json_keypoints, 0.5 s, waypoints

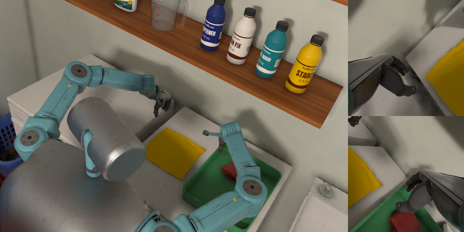R 683 -123 963, 4 2 -100, 96 26 5, 46, tips 15 16 125, 21 77 125, 4 77 125. L 679 195 952, -1 0 -100, -100 4 1, 46, tips 15 -17 125, 21 -77 125, 4 -78 125. Base. Camera -306 -416 1982, 65 36 -67, 58 -80 14
{"right": {"points": [678.0, -126.2, 1083.3, 651.2, -132.1, 961.9, 714.7, -114.8, 964.9], "thumb": [14.9, 16.3, 124.5], "index": [20.9, 77.2, 125.4], "middle": [4.1, 77.1, 125.1]}, "left": {"points": [679.6, 194.9, 1072.0, 646.2, 196.2, 952.1, 711.8, 193.5, 951.8], "thumb": [15.1, -16.6, 124.7], "index": [21.0, -76.9, 125.2], "middle": [4.0, -77.5, 125.1]}, "base": [0.0, 0.0, 0.000]}

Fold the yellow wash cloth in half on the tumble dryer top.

{"right": {"points": [702.8, -31.2, 1032.9, 670.1, -36.3, 913.0, 735.2, -26.6, 912.9], "thumb": [15.0, 16.1, 124.5], "index": [20.9, 77.6, 125.4], "middle": [4.2, 76.8, 125.0]}, "left": {"points": [694.5, 146.8, 1032.8, 661.9, 148.7, 912.7, 727.8, 145.0, 912.9], "thumb": [15.3, -16.3, 124.7], "index": [21.0, -76.8, 125.2], "middle": [4.0, -78.0, 125.3]}, "base": [-0.1, 0.0, 0.000]}
